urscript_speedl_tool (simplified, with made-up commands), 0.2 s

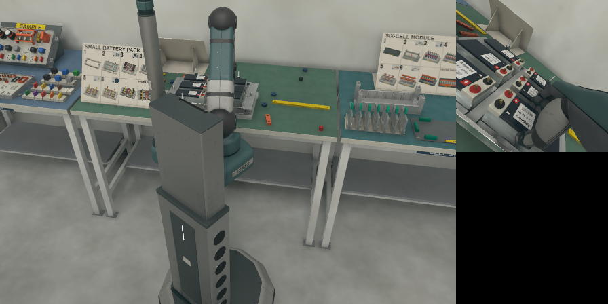R -24 992 1684, -10 99 2, 19 0 98, 49, tips 15 13 125, 21 77 126, 4 77 126. Base. Camera 1947, -1 63 78, 100 1 0

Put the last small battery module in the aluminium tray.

speedl(in_tool([0.005, 0.001, 0.021, 0.00, 0.00, 0.00]), a=5)
rq_move(165)
set_thumb([0.000, 0.000, 0.000])
set_index([0.000, 0.000, 0.000])
set_middle([0.000, 0.000, 0.000])
set_base([0.000, 0.000, 0.00])
